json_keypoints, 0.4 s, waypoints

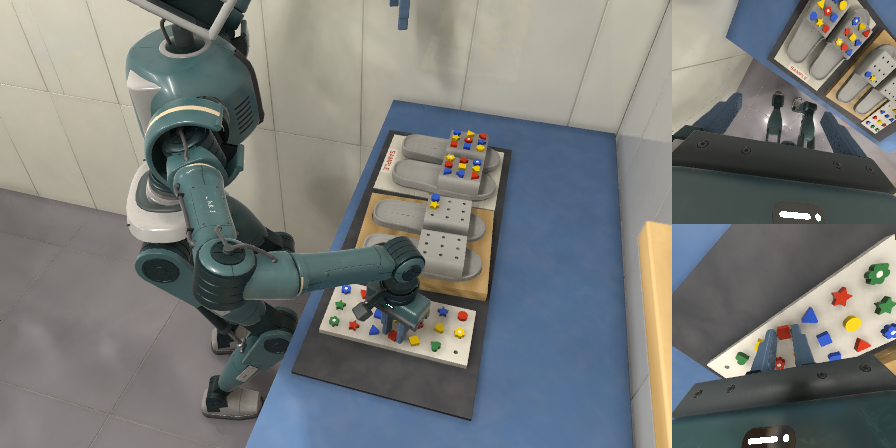R 397 -454 36, -1 0 -100, -72 70 1, 22. L 485 168 383, 0 0 -100, 0 -100 0, 110. Base. Camera 242 -1096 971, 5 71 -70, 100 -9 -1
{"right": {"points": [397.5, -454.5, 156.3, 411.9, -468.6, 36.2, 381.9, -439.3, 36.5]}, "left": {"points": [485.3, 167.8, 503.0, 485.4, 102.6, 383.0, 485.2, 232.6, 382.9]}, "base": [0.0, 0.0, 0.000]}

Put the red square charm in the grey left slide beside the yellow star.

{"right": {"points": [397.4, -454.6, 155.2, 410.1, -466.9, 35.1, 383.7, -441.1, 35.3]}, "left": {"points": [485.3, 167.8, 502.8, 485.4, 102.6, 382.9, 485.2, 232.6, 382.8]}, "base": [0.2, 0.1, 0.000]}
